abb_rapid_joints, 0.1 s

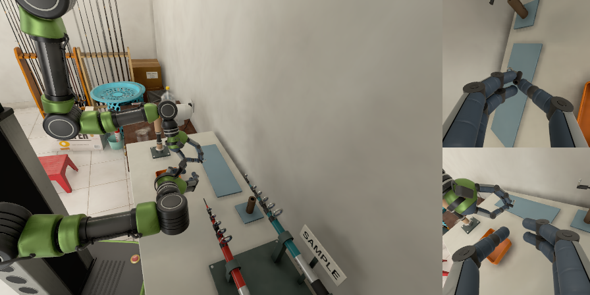R joints -15 -2 95 78 -95 28, 443 93 207, 31 84 -45, 88 -43 -20, 19, tips 0 -19 146, 12 17 146, -12 17 146. L joints 18 -16 115 22 -94 0, 469 261 143, 76 -7 -65, -61 -43 -67, 0, tips 0 10 145, 12 -9 147, -12 -4 145. Torso joints 707. Base. Camera 512 -446 747, 5 79 -61, 100 0 9
T_ROB_R: MoveAbsJ [-15.0,-2.0,94.8,77.9,-95.4,28.4], vmax, fine, tool0;
T_ROB_R: g_MoveTo 18.9;
T_ROB_R: Set_thumb [0.0,-18.8,145.6];
T_ROB_R: Set_index [11.5,17.4,146.4];
T_ROB_R: Set_middle [-11.5,17.1,146.4];
T_ROB_L: MoveAbsJ [18.1,-16.2,115.3,21.8,-94.0,-0.3], vmax, fine, tool0;
T_ROB_L: g_MoveTo 0.0;
T_ROB_L: Set_thumb [0.0,10.4,145.0];
T_ROB_L: Set_index [11.5,-8.5,147.2];
T_ROB_L: Set_middle [-11.5,-4.4,145.5];
Set_torso [707.2];
Set_base [0.0,0.0,0.0];

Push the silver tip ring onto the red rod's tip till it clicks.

T_ROB_R: g_MoveTo 19.0;
T_ROB_R: Set_thumb [0.0,-18.9,145.5];
T_ROB_R: Set_index [11.5,17.0,146.4];
T_ROB_R: Set_middle [-11.5,17.0,146.4];
T_ROB_L: MoveAbsJ [18.1,-16.7,116.3,20.9,-94.3,-12.7], vmax, fine, tool0;
T_ROB_L: Set_thumb [0.0,6.9,143.8];
T_ROB_L: Set_index [11.5,-0.9,144.3];
T_ROB_L: Set_middle [-11.5,-4.3,145.5];
Set_base [0.1,-0.1,0.0];
